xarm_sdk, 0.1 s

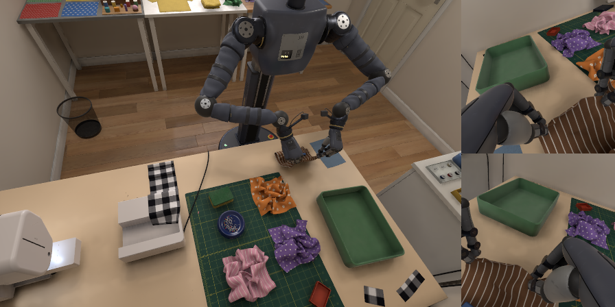R 497 -49 839, 4 39 -92, 100 -1 3, 0, tips 15 39 125, 18 51 126, 7 45 63, -10 43 56, -22 42 50. L 497 70 836, 2 -39 -92, -100 4 -4, 0, tips 15 -41 126, 17 -54 126, 7 -45 63, -10 -43 56, -22 -42 51. Base. Camera 954 -574 1677, -54 23 -81, 28 96 8
right.set_servo_cartesian([496.5, -49.2, 838.7, 177.9, -22.9, 90.1])
right.set_gripper_position(0)
right.move_thumb(15.0, 39.2, 124.9)
right.move_index(18.2, 50.7, 125.6)
right.move_middle(6.5, 44.8, 62.8)
right.move_ring(-10.0, 43.3, 55.6)
right.move_little(-21.8, 41.8, 50.5)
left.set_servo_cartesian([497.2, 70.3, 836.0, -177.4, -22.8, -93.6])
left.set_gripper_position(0)
left.move_thumb(15.0, -40.9, 125.8)
left.move_index(17.1, -53.6, 126.3)
left.move_middle(6.5, -44.9, 62.8)
left.move_ring(-10.0, -43.1, 55.7)
left.move_little(-21.9, -41.8, 50.8)
base.move(0.0, 0.0, 0.0)

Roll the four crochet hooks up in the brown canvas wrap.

right.set_servo_cartesian([482.5, -48.7, 847.6, 174.9, -22.9, 91.2])
right.move_thumb(16.7, 59.6, 117.1)
right.move_index(19.8, 32.3, 117.6)
right.move_middle(6.6, 44.6, 63.0)
right.move_ring(-10.1, 43.5, 55.5)
right.move_little(-21.1, 41.0, 51.1)
left.set_servo_cartesian([484.5, 70.7, 844.9, -174.7, -22.9, -94.6])
left.move_thumb(16.9, -63.8, 116.9)
left.move_index(20.1, -31.4, 116.9)
left.move_middle(6.5, -44.7, 62.9)
left.move_ring(-10.4, -42.7, 55.7)
left.move_little(-21.4, -41.7, 51.0)
